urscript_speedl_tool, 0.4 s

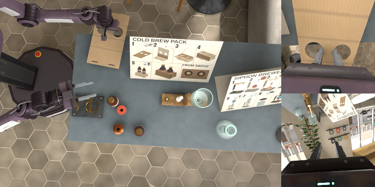R -206 1086 119, 96 12 25, -23 -14 96, 41. L -173 1395 472, 1 100 1, -98 1 20, 29. Camera 1436, -1 100 9, 100 1 0

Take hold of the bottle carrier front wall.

speedl(in_tool([-0.053, 0.044, 0.018, -0.34, -0.22, 0.06]), a=5) # right
rq_move(161) # right
speedl(in_tool([0.069, 0.042, -0.252, 0.38, -0.30, 0.47]), a=5) # left
rq_move(255) # left
